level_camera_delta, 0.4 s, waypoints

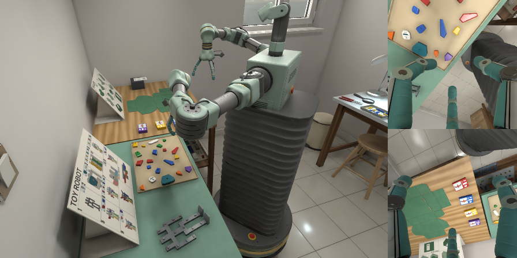R 74 438 1329, 0 100 0, -55 0 -83, 142, tips 0 -82 147, 71 41 147, -71 41 147. L -63 542 842, 0 100 0, 11 0 99, 70, tips 0 50 147, 34 -19 147, -34 -20 147. Base. Camera 748, -1 54 84, 100 1 0

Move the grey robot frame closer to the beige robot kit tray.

R501500501500500500500 L502526424499470501470t500481500i489506500m511506500 B500500499
